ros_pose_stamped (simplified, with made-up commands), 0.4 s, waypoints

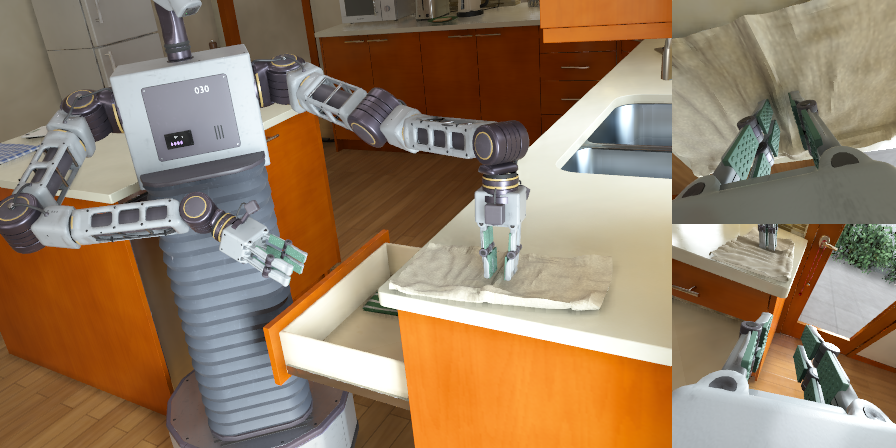R 583 149 948, 57 69 -44, 77 -64 0, 41. L 758 524 941, 10 -9 -99, 62 78 -1, 25. Camera 1808 94 1546, -91 12 -39, 19 97 -14
right_pose: {position: {x: 0.5827, y: 0.1493, z: 0.9482}, orientation: {x: -0.770, y: -0.359, z: -0.477, w: 0.224}}
right_gripper: {position: 0.0405}
left_pose: {position: {x: 0.7581, y: 0.5244, z: 0.9415}, orientation: {x: 0.328, y: 0.942, z: -0.027, w: 0.063}}
left_gripper: {position: 0.0248}

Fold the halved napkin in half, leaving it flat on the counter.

right_pose: {position: {x: 0.5820, y: 0.1497, z: 0.9478}, orientation: {x: -0.770, y: -0.359, z: -0.477, w: 0.224}}
left_pose: {position: {x: 0.7572, y: 0.5254, z: 0.9355}, orientation: {x: 0.327, y: 0.942, z: -0.027, w: 0.063}}
